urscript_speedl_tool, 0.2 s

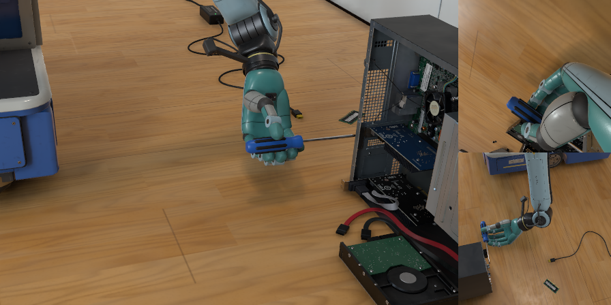R 87 480 930, 27 0 -96, -9 100 -3, 18, tips 19 38 148, 26 75 149, 5 74 149, -15 71 145, -33 70 130. Camera 573, 1 47 88, 100 -3 0

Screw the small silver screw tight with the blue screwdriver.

speedl(in_tool([-0.003, 0.004, 0.005, 0.00, 0.00, 0.00]), a=5)
rq_move(247)
set_thumb([0.000, 0.000, 0.000])
set_index([0.000, 0.000, 0.000])
set_middle([0.000, 0.000, 0.000])
set_ring([0.000, 0.000, 0.000])
set_little([0.000, 0.000, 0.000])
